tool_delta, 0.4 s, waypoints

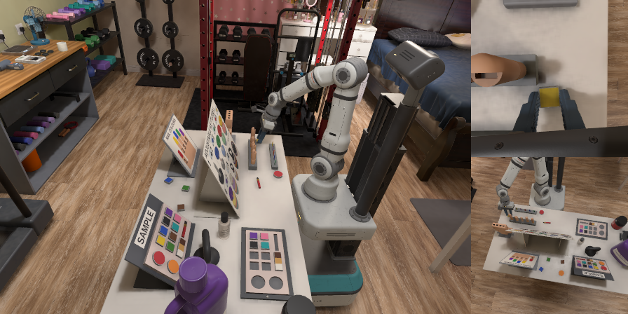R 165 786 1236, -27 96 -1, -4 0 100, 26. Camera 1607, 3 59 81, 100 -5 0

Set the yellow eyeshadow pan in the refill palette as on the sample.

R503508457500499500494
